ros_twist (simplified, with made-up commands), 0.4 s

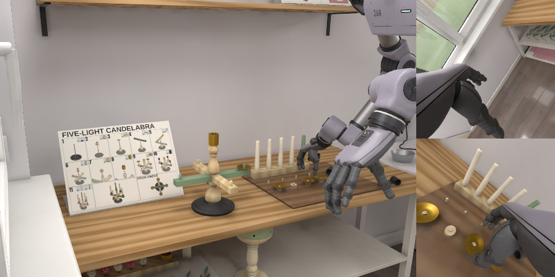R 64 -475 74, 0 0 -100, 27 -96 0, 65, tips 15 7 124, 24 87 126, 5 88 125, -11 40 66, -27 38 59. L 317 326 304, -15 17 -97, -99 4 16, 96, tips 15 12 123, 26 -105 124, 5 -106 125, -16 -106 122, -40 -102 103. Base. Camera 735 995 618, -17 -95 -26, -98 17 0

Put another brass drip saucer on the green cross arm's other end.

right_twist: {linear: {x: -0.001, y: 0.001, z: -0.072}, angular: {x: -0.01, y: 0.03, z: 0.00}}
right_gripper: {position: 0.066}
right_thumb: {thumb_x: 0.000, thumb_y: 0.000, thumb_z: 0.000}
right_index: {index_x: 0.000, index_y: 0.000, index_z: 0.000}
right_middle: {middle_x: 0.000, middle_y: 0.000, middle_z: 0.000}
right_ring: {ring_x: 0.000, ring_y: 0.000, ring_z: 0.000}
right_little: {little_x: 0.000, little_y: 0.000, little_z: 0.000}
left_twist: {linear: {x: 0.000, y: 0.000, z: 0.000}, angular: {x: 0.00, y: 0.00, z: 0.00}}
left_gripper: {position: 0.096}
left_thumb: {thumb_x: 0.000, thumb_y: 0.000, thumb_z: 0.000}
left_index: {index_x: 0.000, index_y: 0.000, index_z: 0.000}
left_middle: {middle_x: 0.000, middle_y: 0.000, middle_z: 0.000}
left_ring: {ring_x: 0.000, ring_y: 0.000, ring_z: 0.000}
left_little: {little_x: 0.000, little_y: 0.000, little_z: 0.000}
cmd_vel: {linear: {x: 0.000, y: 0.000}, angular: {z: 0.000}}
